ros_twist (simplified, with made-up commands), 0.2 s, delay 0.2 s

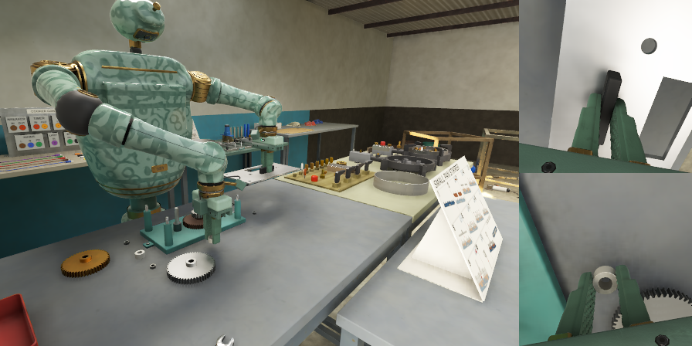R 499 -54 35, -1 -1 -100, 100 -4 -1, 22. L 400 282 142, 0 0 -100, -100 3 0, 11. Base. Camera 1049 -484 399, -64 72 -26, 74 67 1

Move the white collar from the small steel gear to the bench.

right_twist: {linear: {x: 0.002, y: 0.000, z: -0.018}, angular: {x: 0.00, y: 0.00, z: 0.00}}
right_gripper: {position: 0.014}
left_twist: {linear: {x: 0.000, y: 0.000, z: 0.000}, angular: {x: 0.00, y: 0.00, z: 0.00}}
left_gripper: {position: 0.000}
cmd_vel: {linear: {x: 0.000, y: 0.000}, angular: {z: 0.00}}
